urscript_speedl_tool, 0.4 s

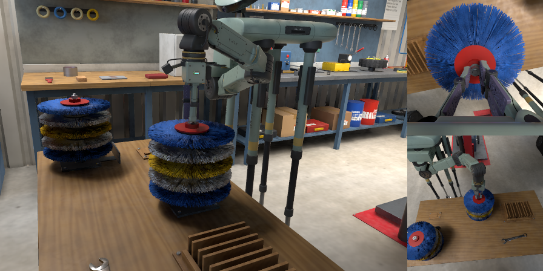R -24 221 879, 0 100 0, -22 0 98, 18. Base. Camera 502, 1 31 95, 100 -4 0

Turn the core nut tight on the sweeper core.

speedl(in_tool([0.000, 0.001, 0.001, -0.01, 0.00, 2.02]), a=5)
rq_move(224)
set_base([0.000, 0.000, 0.000])
